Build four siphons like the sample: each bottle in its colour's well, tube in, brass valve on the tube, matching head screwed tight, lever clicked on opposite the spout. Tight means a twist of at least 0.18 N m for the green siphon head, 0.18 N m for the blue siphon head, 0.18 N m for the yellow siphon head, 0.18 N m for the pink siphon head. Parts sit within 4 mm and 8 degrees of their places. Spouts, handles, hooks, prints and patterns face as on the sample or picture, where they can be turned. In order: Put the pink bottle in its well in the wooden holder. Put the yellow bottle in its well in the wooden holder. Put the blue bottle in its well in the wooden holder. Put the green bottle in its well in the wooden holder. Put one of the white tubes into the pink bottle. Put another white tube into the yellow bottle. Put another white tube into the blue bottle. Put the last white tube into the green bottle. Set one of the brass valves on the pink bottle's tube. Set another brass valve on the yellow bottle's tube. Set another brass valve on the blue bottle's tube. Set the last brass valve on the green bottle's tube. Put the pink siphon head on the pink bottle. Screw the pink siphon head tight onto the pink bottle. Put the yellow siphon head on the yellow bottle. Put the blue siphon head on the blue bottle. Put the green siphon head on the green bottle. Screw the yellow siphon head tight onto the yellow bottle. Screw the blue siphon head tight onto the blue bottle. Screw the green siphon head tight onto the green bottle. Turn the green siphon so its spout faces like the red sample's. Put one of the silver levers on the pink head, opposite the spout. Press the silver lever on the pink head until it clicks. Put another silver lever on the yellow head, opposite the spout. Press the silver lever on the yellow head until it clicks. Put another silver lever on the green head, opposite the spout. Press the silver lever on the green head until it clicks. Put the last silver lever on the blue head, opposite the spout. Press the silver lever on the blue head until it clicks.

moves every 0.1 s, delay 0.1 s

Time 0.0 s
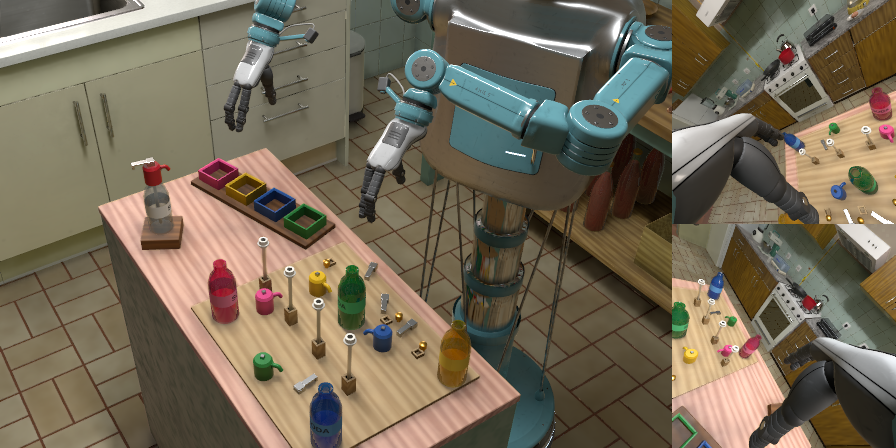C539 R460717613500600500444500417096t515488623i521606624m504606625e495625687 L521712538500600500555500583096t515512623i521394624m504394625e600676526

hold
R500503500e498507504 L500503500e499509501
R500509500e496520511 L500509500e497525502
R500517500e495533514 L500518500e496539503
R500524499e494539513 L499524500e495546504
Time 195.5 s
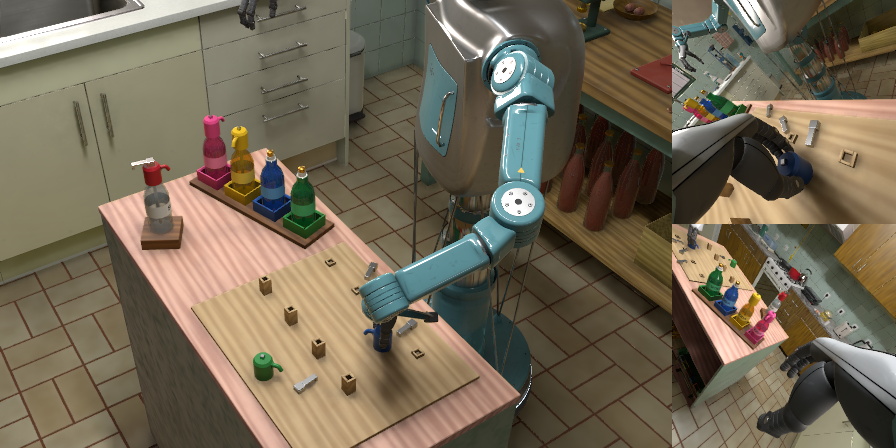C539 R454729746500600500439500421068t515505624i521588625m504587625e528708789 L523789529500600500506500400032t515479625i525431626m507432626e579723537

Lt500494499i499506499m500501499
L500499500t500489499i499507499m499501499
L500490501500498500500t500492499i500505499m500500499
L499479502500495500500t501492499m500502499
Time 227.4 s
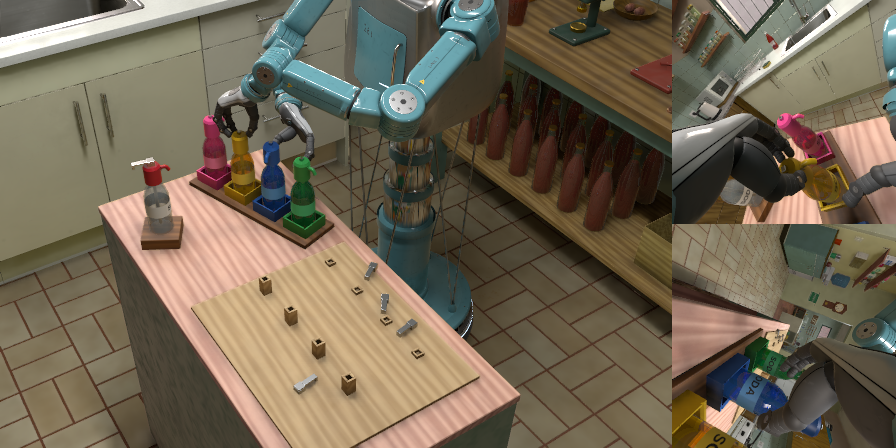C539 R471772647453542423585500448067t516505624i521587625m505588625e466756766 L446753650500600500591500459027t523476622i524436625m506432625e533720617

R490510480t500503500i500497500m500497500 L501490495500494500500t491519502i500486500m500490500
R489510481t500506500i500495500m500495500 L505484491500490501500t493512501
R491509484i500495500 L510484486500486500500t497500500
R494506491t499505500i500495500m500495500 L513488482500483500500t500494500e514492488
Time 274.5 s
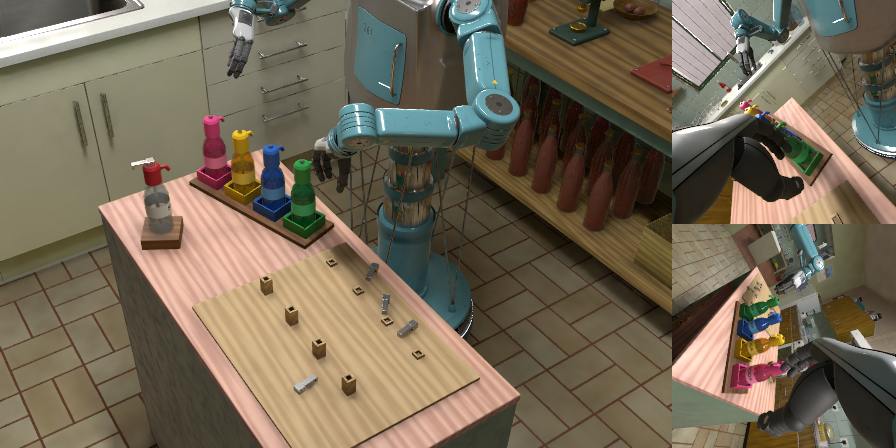C539 R438743707462589473522480404067t515506624i521588626m504587626e459745799 L499752603500600500557500418037t515479624i524427625m507426625e577714600

L530531472500483500500t500496500i500501500m500501500
L529532474500483500500t500499500i500501500m500502500
L528534475500484500500t500499500i500501500
L525538478500484500500t500494499i499504499m500504499
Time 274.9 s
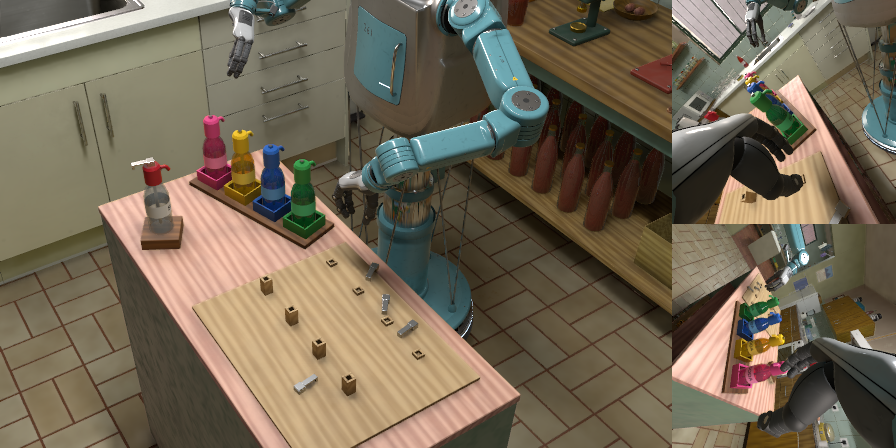C539 R438743707462589473522480404067t515506624i521588626m504587626e459745799 L513768590500600500577500437030t515476624i524431625m506430625e592713601

L520540482500484500500t500499500i500501500m500501500
L512535489500487499500t500501500i500499500m500499500
L506527494499490499500
L502516498499494500500
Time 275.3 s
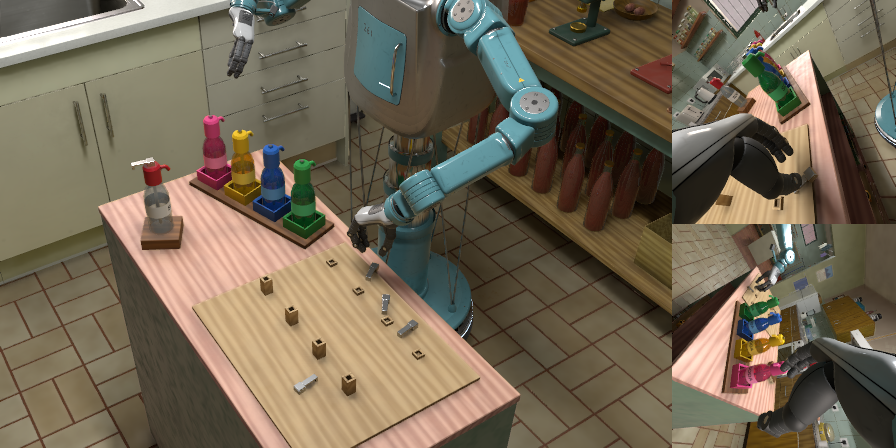C539 R438743707462589473522481404067t515506624i521588626m504587626e459745799 L521783583501600501589500454027t515474624i524432625m506432625e598714603

hold
L500500500
hold
L500501500
L500507500
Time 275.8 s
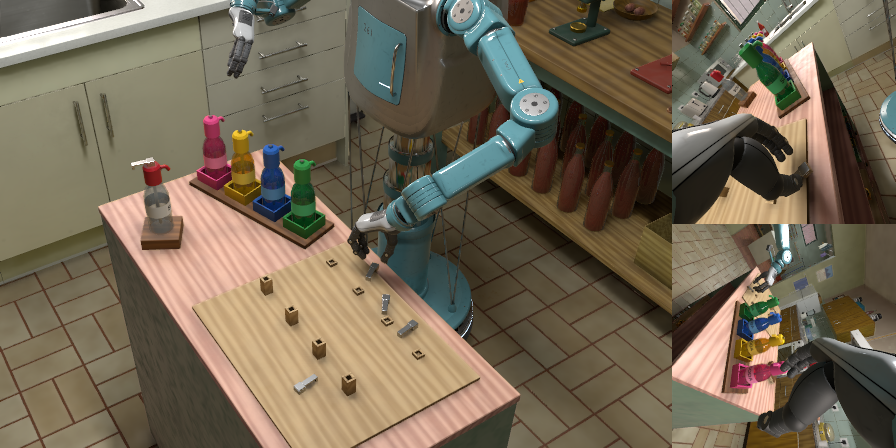C539 R438743707462589473522481404067t515506624i521588626m504587626e459745799 L521786583500600500591500458029t515475624i524431625m507431625e599715604

L500515501
L500518501
L500517501t500499500i500502500m500502500
L500511500t500496500i500504500m500505500
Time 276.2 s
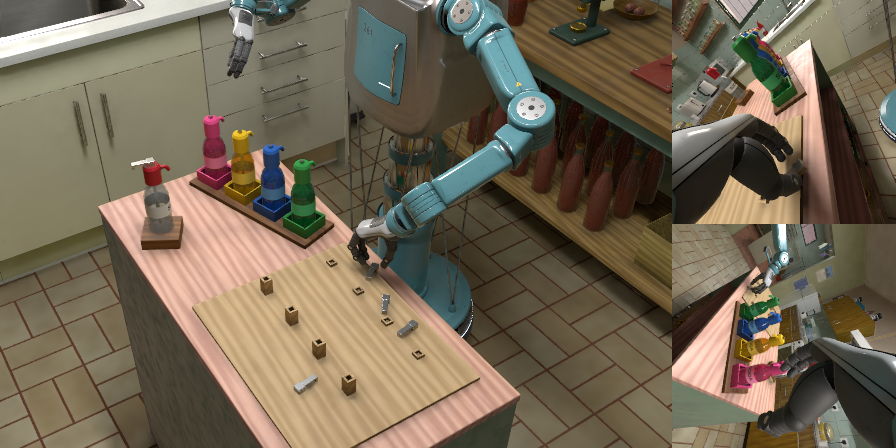C539 R438743707462589473522481404067t515506624i521588626m504587626e459745799 L521790583501600500590500457029t515475624i524431625m507431625e597718604

L499505500
L500502500i500504500m500505500
Lt500497500i500504500m500505500
Li500504500m500505500
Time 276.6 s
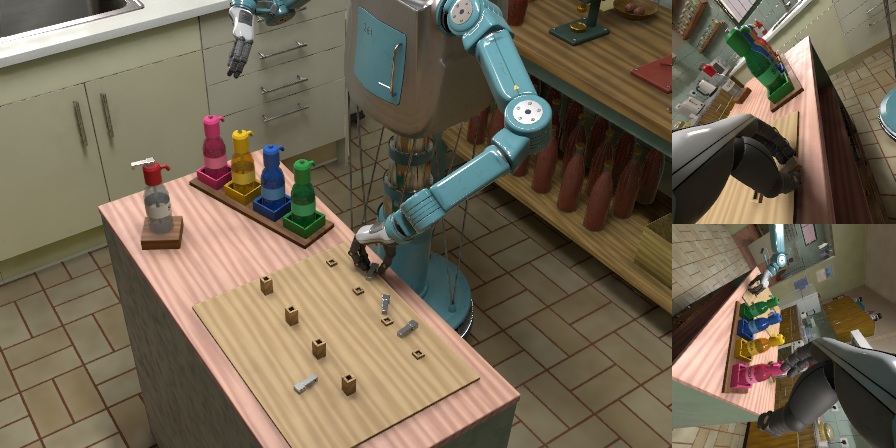C539 R438743707462589473522481404067t515506624i521588626m504587626e459745799 L521794583500600500590500457021t515472624i524435625m506436625e597719605

Lt500497500i500504500m500505500
Lt500497500i500504500m500505500
Lt500497500i500504500m500505500
Lt500501500m500501500
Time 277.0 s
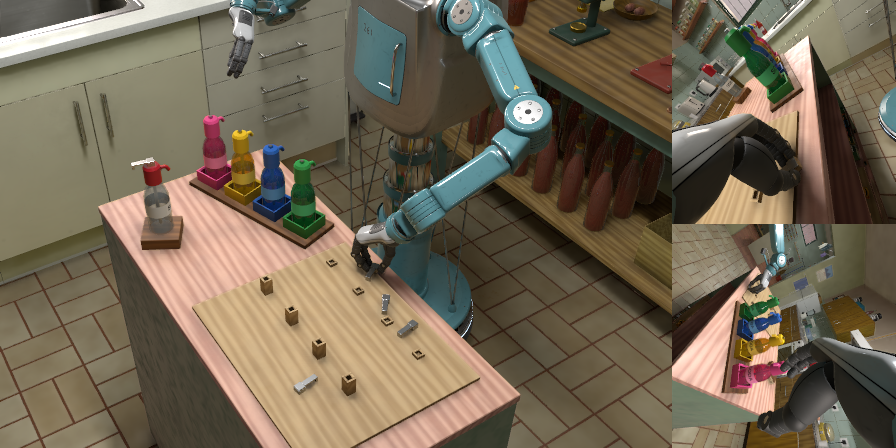C539 R438743707462589473522481404067t515506624i521588626m504587626e459745799 L521794583500600500590500457013t515469624i524440625m507442625e597719605

L500499500t500496499i499501499m500501499
L499492500t501492498i499502499m500503498
L496483501500501501500t501491498
L484478505500502501500i500503499
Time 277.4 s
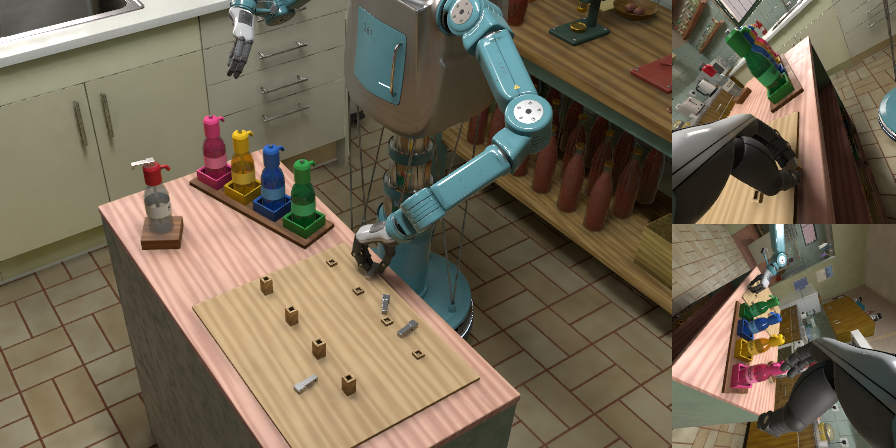C539 R438743707462589473522481404067t515506624i521588626m504587626e459745799 L521793583501600500591500457012t515469624i523441625m507443625e597719604

L470477509500503500500i500504499m499504498e484498495
L460478513500503499500t500493498
L455479516500503500500
L454480519500503500500
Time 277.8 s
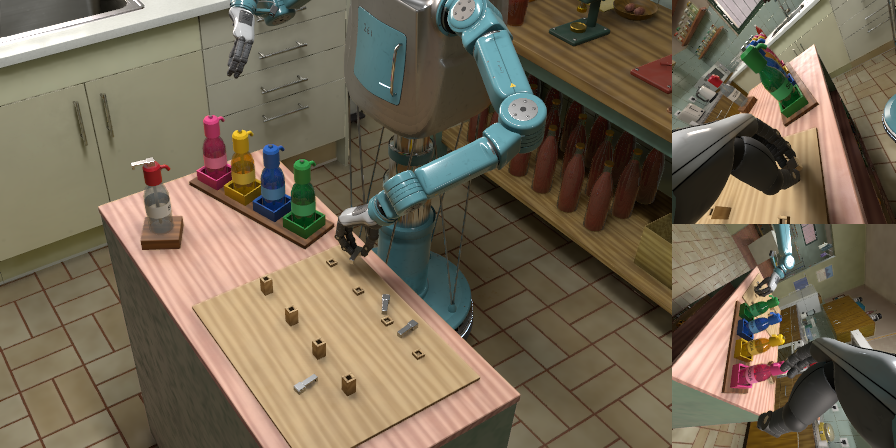C539 R438743707462589473522481404067t515506624i521588626m504587626e459745799 L510783586500600500589500454011t516468624i524441625m506443625e591718603

L455481520500504500500
L456481521500504500500
L456481523500503501500
L457481525500503501500e465499502
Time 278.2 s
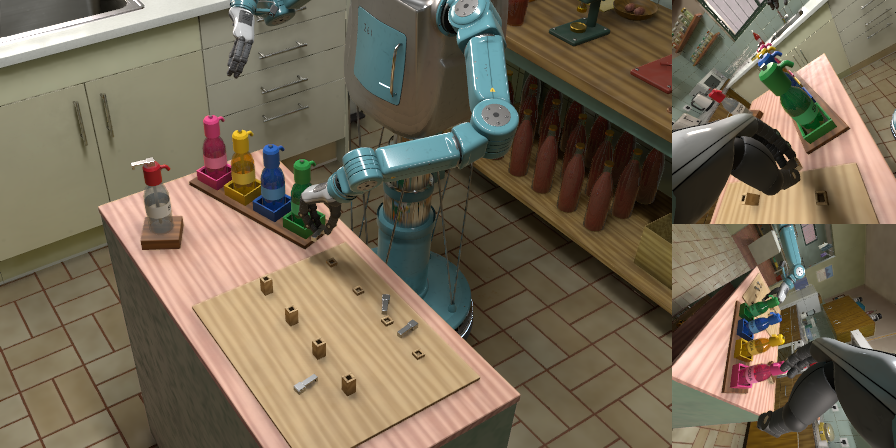C539 R438743707462589473522481404067t515506624i521588626m504587626e459745799 L490775595500600500586500449011t515468624i524441625m506443625e576720602

L459481526500503500500e463495503
L460480528500504500500
L461480530500504500500
L462480532500503501500
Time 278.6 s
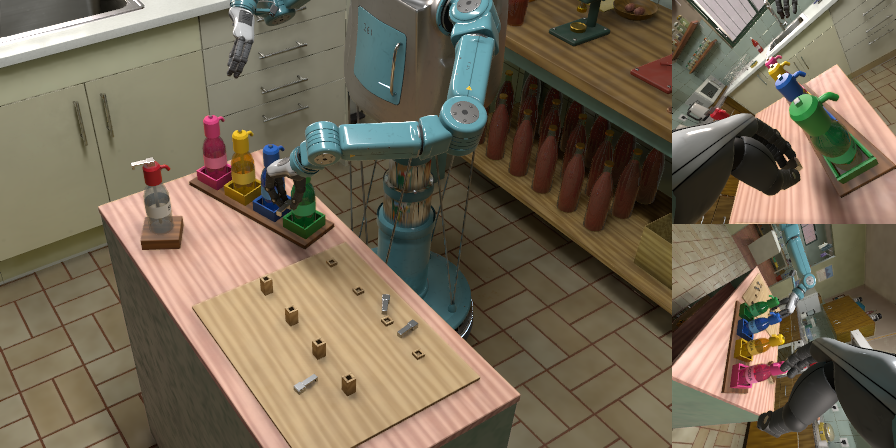C539 R438743707462589473522481404067t515506624i521588626m504587626e459745799 L473767606500600500584500445011t515468624i524441625m506443625e561719604

L463481532500503501500
L465481534500503500500
L466480536500504500500
L468480537500504500500
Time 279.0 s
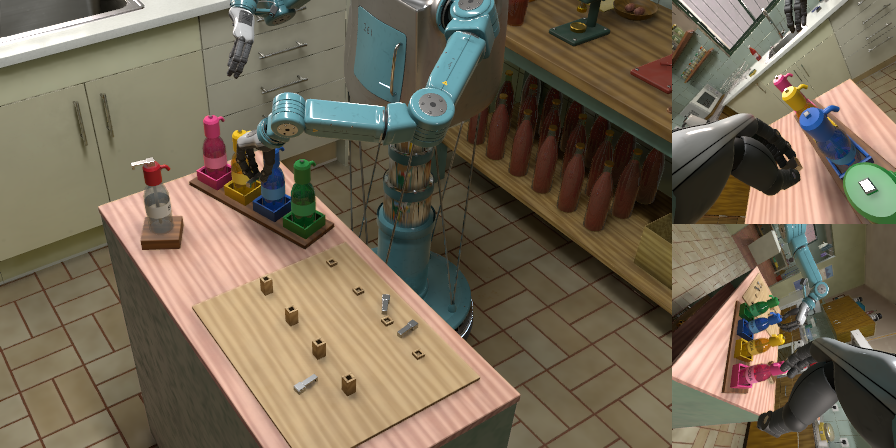C539 R438743707462589473522481404067t515506624i521588626m504587626e459745799 L457758621500600500581500441011t515468624i524441625m506443625e545717609

L469481538500503500500e467487517
L471481539500503501500e469486518
L472480541500504501500e469487521
L474481542500504500500e470487524
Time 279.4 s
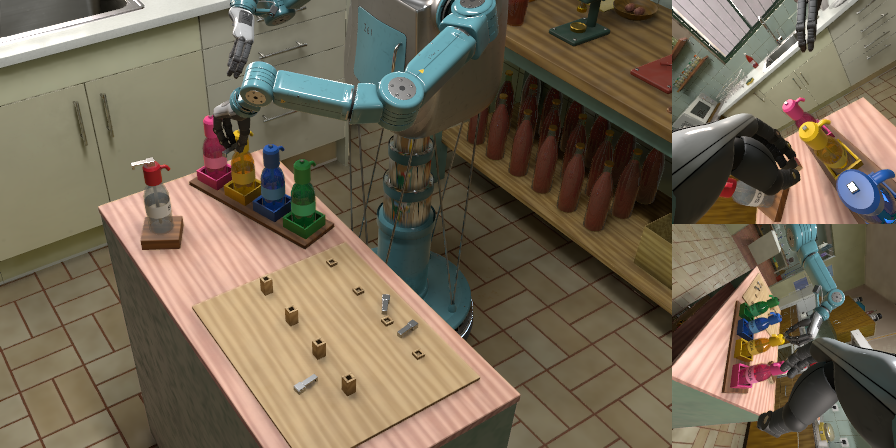C539 R438743707462589473522481404067t515506624i521588626m504587626e459745799 L443750637500600500578500437011t515468624i524441625m506443625e530712616

L475482543500503500500
L477484543500503501500
L479488541500503501500
L485497532500502500500
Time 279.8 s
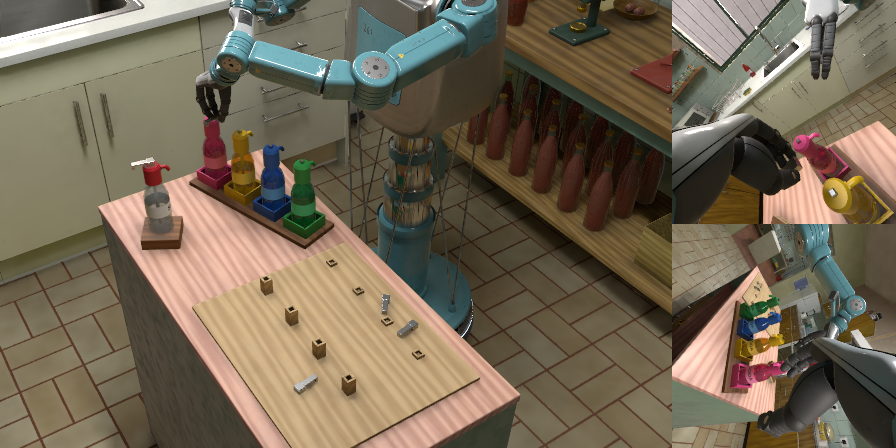C539 R438743707462589473522481404067t515506624i521588626m504587626e459745799 L433742656500600500574500433011t515468624i524441625m506443625e518706628

L491505521500502500500
L496507509
hold
L500500500
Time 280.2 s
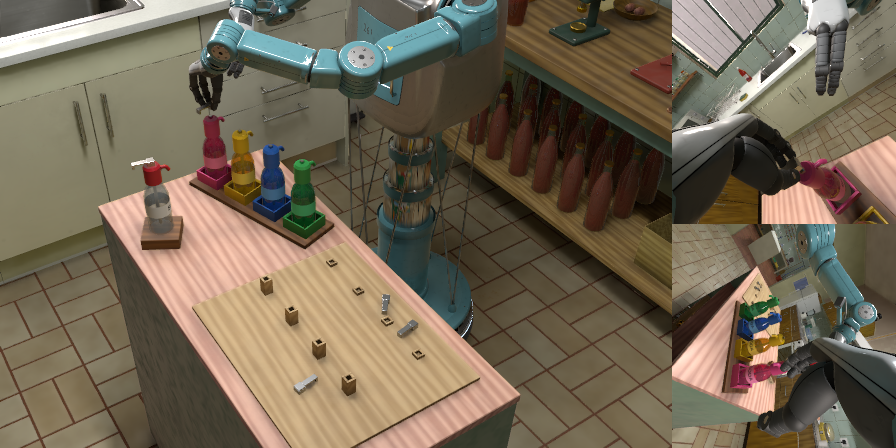C539 R438743707462589473522481404067t515506624i521588626m504587626e459745799 L428743666500600500572500431011t515468624i524441625m506443625e513706635

hold
L499501500m500503499
L498508499500499500500
L497514499
